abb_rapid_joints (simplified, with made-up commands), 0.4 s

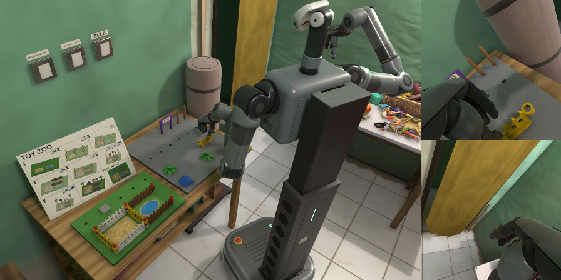R joints -28 68 66 122 -105 98 -156, 360 -452 485, 0 -1 -100, 92 -39 0, 96, tips 17 -13 122, 29 106 123, 6 107 125, -18 107 121. L joints -7 14 -31 109 -20 -72 52, 482 167 95, 0 1 -100, -95 -30 0, 19, tips 17 -29 124, 25 -64 125, 6 -64 124, -13 -40 66. Torso joints 754. Base. Camera -659 782 1107, 67 -38 -64, -47 -88 3
T_ROB_R: MoveAbsJ [-28.4,68.4,66.1,122.0,-104.9,97.7,-156.2], v10, fine, tool0;
T_ROB_R: g_MoveTo 96.0;
T_ROB_R: Set_thumb [16.9,-12.7,121.9];
T_ROB_R: Set_index [29.1,106.0,123.5];
T_ROB_R: Set_middle [5.6,107.0,124.6];
T_ROB_R: Set_ring [-18.0,106.8,121.1];
T_ROB_L: MoveAbsJ [-6.8,14.4,-31.2,109.4,-20.1,-72.5,52.1], v10, fine, tool0;
T_ROB_L: g_MoveTo 18.8;
T_ROB_L: Set_thumb [16.7,-29.1,123.9];
T_ROB_L: Set_index [25.1,-64.4,125.0];
T_ROB_L: Set_middle [5.6,-64.4,124.5];
T_ROB_L: Set_ring [-13.1,-40.2,66.5];
Set_torso [753.5];
Set_base [0.0,0.0,0.0];

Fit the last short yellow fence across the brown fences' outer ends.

T_ROB_R: Set_thumb [16.8,-12.7,121.9];
T_ROB_L: MoveAbsJ [-7.0,14.4,-31.2,109.0,-20.3,-71.8,52.6], v10, fine, tool0;
T_ROB_L: Set_thumb [16.6,-29.2,123.9];
T_ROB_L: Set_index [25.0,-64.3,125.1];
T_ROB_L: Set_ring [-13.3,-40.2,65.8];
Set_base [0.0,0.1,0.0];
